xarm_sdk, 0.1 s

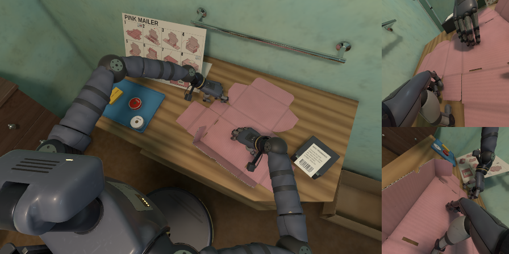R 533 -131 13, 8 4 -100, 11 99 5, 96, tips 15 -16 120, 21 106 124, 4 107 125, -13 107 122, -28 104 102. L 646 97 5, 3 -7 -100, -46 89 -7, 29, tips 16 -16 107, 16 -78 107, 6 -43 74, -10 -40 66, -21 -39 60. Base. Camera 202 -248 945, 26 35 -90, 61 -78 -12
right.set_servo_cartesian([532.8, -130.9, 13.2, 177.2, 4.0, 173.3])
right.set_gripper_position(850)
right.move_thumb(14.7, -15.6, 120.0)
right.move_index(21.1, 105.8, 124.2)
right.move_middle(3.9, 107.1, 125.1)
right.move_ring(-12.5, 106.7, 121.6)
right.move_little(-28.1, 104.4, 102.2)
left.set_servo_cartesian([646.4, 96.7, 5.1, -175.8, -0.1, -152.6])
left.set_gripper_position(259)
left.move_thumb(15.9, -16.5, 107.0)
left.move_index(15.9, -78.2, 107.4)
left.move_middle(6.0, -43.3, 74.5)
left.move_ring(-9.7, -40.1, 66.1)
left.move_little(-21.5, -39.3, 59.6)
base.move(0.0, 0.0, 0.0)

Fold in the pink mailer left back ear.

right.set_servo_cartesian([528.3, -134.9, -0.9, 179.7, 2.8, 174.2])
right.set_gripper_position(816)
right.move_thumb(15.0, -15.9, 120.4)
right.move_index(21.1, 105.6, 124.3)
right.move_middle(8.0, 94.5, 128.0)
left.set_servo_cartesian([646.7, 90.0, -10.7, -175.9, -0.1, -152.1])
left.set_gripper_position(264)
left.move_thumb(16.4, -15.6, 106.6)
left.move_index(15.6, -78.2, 107.4)
left.move_middle(6.0, -43.3, 74.6)
left.move_ring(-9.7, -40.2, 65.7)
left.move_little(-21.2, -39.4, 59.3)
